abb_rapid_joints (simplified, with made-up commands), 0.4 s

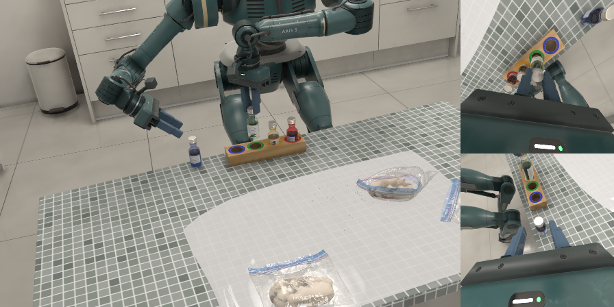R joints -9 49 21 101 -79 99 -80, 342 -354 124, 6 75 -66, 100 -8 0, 47. L joints 82 -10 -90 83 82 -90 -140, 356 -145 152, 0 -1 -100, -79 -61 1, 23. Torso joints 176. Base. Camera 1654 -372 745, -87 10 -48, 18 98 -11
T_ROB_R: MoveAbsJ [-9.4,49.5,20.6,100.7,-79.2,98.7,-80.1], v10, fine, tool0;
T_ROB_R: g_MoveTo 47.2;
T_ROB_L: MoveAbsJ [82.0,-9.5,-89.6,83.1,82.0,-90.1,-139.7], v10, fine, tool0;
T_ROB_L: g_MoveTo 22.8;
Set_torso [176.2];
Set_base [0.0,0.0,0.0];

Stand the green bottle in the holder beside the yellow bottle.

T_ROB_R: MoveAbsJ [-9.1,48.9,19.4,100.8,-80.0,97.9,-80.1], v20, fine, tool0;
T_ROB_L: MoveAbsJ [81.7,-9.3,-90.0,83.2,81.6,-89.7,-139.8], v10, fine, tool0;
T_ROB_L: g_MoveTo 0.0;
